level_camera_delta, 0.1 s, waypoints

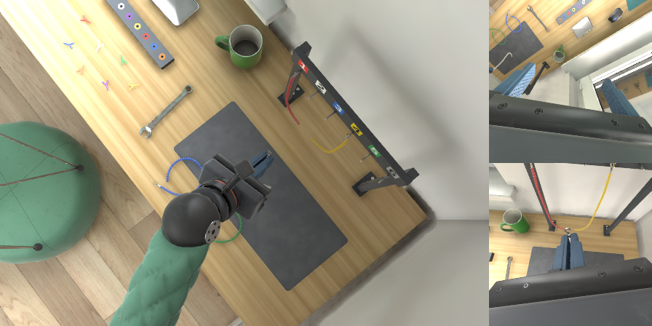R 38 893 104, 56 65 52, 78 -19 -60, 3. L -124 610 470, 0 100 0, 11 0 99, 110. Camera 1200, 0 99 11, 100 0 0

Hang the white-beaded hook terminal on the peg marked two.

R523487547520516500501 L500500500500500500500
